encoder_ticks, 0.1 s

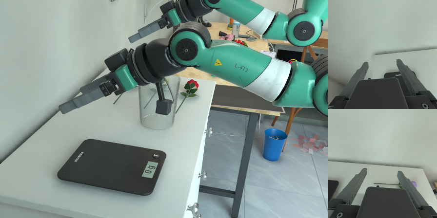R joints 0 12 101 0 -55 0, 531 -204 241, 85 -1 -53, -1 -100 0, 80. L joints -1 11 96 0 -49 -1, 533 194 216, 85 -1 -53, -2 -100 0, 74. Torso joints 553. Camera 260 735 500, 17 -88 -45, -97 -22 5
2053,2181,3198,2047,1427,2048,80,2042,2178,3136,2051,1488,2042,74,553

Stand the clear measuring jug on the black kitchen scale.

2092,2094,3287,2045,1458,2047,80,1990,2140,3199,2074,1498,2011,69,553
